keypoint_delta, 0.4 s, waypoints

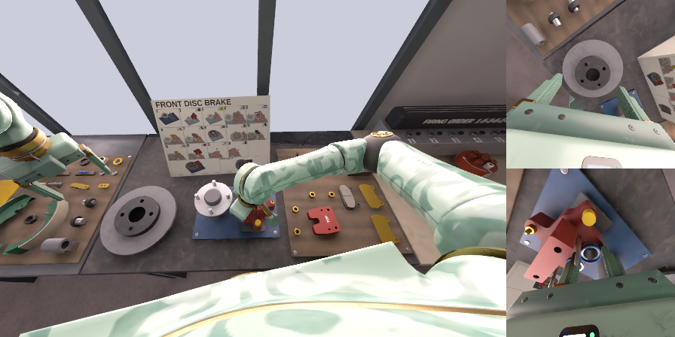R -28 519 215, -16 98 12, -55 2 -83, 39. L -438 371 227, 0 100 -1, 69 0 73, 100. Base. Head -12 54. Camera 594, 0 81 59, 100 0 0

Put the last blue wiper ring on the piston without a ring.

R500506501478501467521500532 L500500500 B500500500
